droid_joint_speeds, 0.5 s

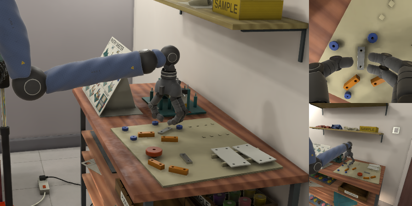R joints 10 9 36 90 7 -102 51, 601 -661 805, 0 0 -100, -8 -100 0, 31, tips 0 -27 159, 15 26 160, -15 26 160. Torso joints 931. Base. Camera -1007 -1558 1464, 82 49 -30, 52 -85 4

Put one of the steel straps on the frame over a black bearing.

[0.00, -0.01, 0.03, 0.00, -0.02, 0.01, -0.04, 0.80, 0.000, 0.000, 0.000, 0.000, 0.000, 0.000, 0.000, 0.000, 0.000, 0.000, 0.000, 0.000, 0.000]
